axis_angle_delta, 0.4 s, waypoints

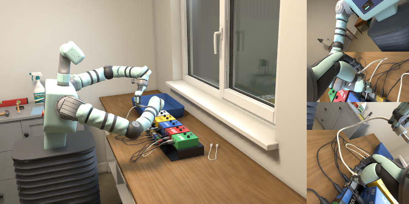R 530 -4 85, 1 0 -100, -11 99 0, 6, tips 12 28 105, 20 46 106, 4 49 106. L 489 45 222, 0 -1 -100, 57 82 -1, 7, tips 13 -29 104, 20 -46 105, 5 -50 105. Base. Camera 17 -1793 804, 28 92 -29, 95 -31 -5

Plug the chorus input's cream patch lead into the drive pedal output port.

right position: 0.1 0.0 0.1; rotation: -0.11 -0.90 -0.41 0.3; gripper: 0.0; thumb: 0.2 2.1 -0.9; index: -0.3 -1.1 -0.5; middle: 0.0 -1.1 -0.6
left position: -0.1 -0.4 0.4; rotation: 0.00 0.02 -1.00 3.5; gripper: 0.0; thumb: 0.2 -1.9 -0.7; index: -0.2 1.0 -0.4; middle: 0.0 0.9 -0.4
base: 0.0 0.1 0.0
